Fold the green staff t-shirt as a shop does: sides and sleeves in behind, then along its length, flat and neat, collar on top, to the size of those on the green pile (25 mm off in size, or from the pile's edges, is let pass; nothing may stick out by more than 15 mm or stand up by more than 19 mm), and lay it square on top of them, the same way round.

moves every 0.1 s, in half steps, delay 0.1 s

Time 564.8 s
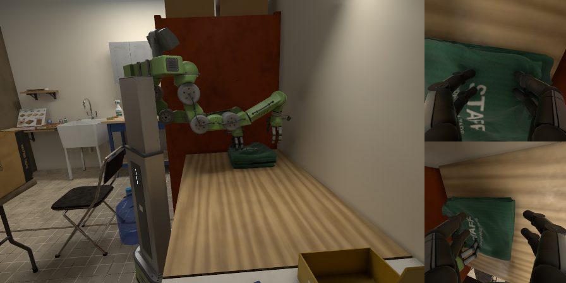C515 R590583586499594533503533406099t518442647i518558647m482557647r482442647e519550553 L538613631500600503484497599068t518540645i518456646m482458646r482542646e461551624

L494502507t500502501i500502501r500500501
R496498501 L494504507t500503501m500501501
L494504507t500506501i500500501m500499501r500503501
L494504507498500500500t500507501i500498501m500498501r500504501
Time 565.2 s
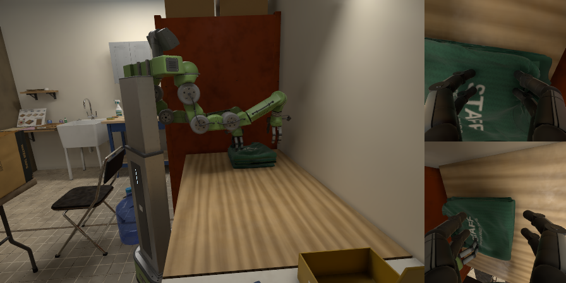C515 R590583586499594533503533406099t518442647i518558647m482557647r482442647e519550553 L538613632500600502484498599068t518541646i518457647m482457647r482543647e461551624

L494504509t500507501i500499501r500503501
L494504511t500510500i500496500m500495500r500506500
L494504511m500497500r500505500
L494504509t500514499i500492499m500493499r500509499
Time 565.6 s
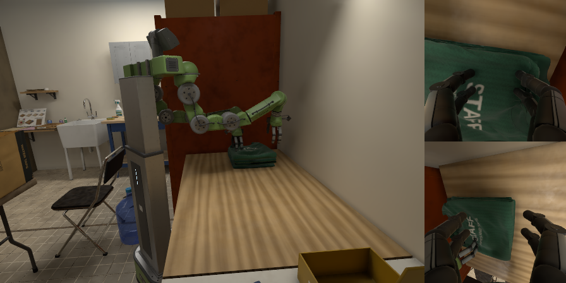C515 R590583586499594533503533406099t518442647i518558647m482557647r482442647e519550553 L538613634500600501484499599073t518544647i518455647m482454647r482545647e461551625

L494504509t500512499i500494499m500495499
L494504509t501516499i500489499m500490499r500512499
L494504509t501512499m500492499r500509499
L494504509498500502500t501516498i500488499m500488499r500513499
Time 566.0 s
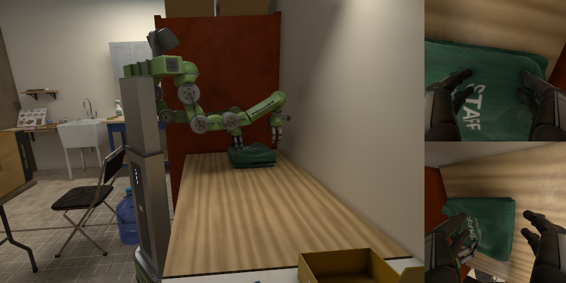C515 R590583586499594533503533406099t518442647i518558647m482557647r482442647e519550553 L538613635500600501484499599090t519554646i518448646m482448646r482552646e460552626

L494504509t500511499i500492500m500493500r500509500
L496504509t500512498i500489499m500488499r500513499
L496502507t499505500i500494500m500493500r500509499
L494502507t499507499i500490499m500489499r500515498
